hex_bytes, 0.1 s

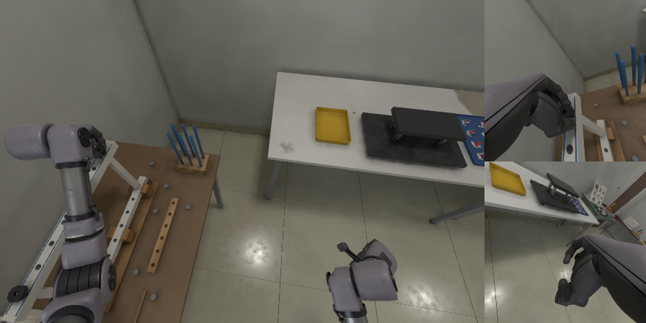R 366 718 76, 0 100 0, 85 0 52, 17, tips 15 24 109, 23 69 110, 5 44 74, -11 40 66, -27 37 60. L -444 560 365, -1 100 1, 25 1 -97, 24, tips 15 -27 124, 22 -65 125, 5 -67 125, -12 -42 56, -28 -40 51. Base. Head -6 60. Camera 923, 0 87 50, 100 0 0

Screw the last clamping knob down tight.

800800800800800800D208008008008008008008008008008008008008008008007FA8098017F6804A71E79800800800800800800800800800800800800800800800800800800800800
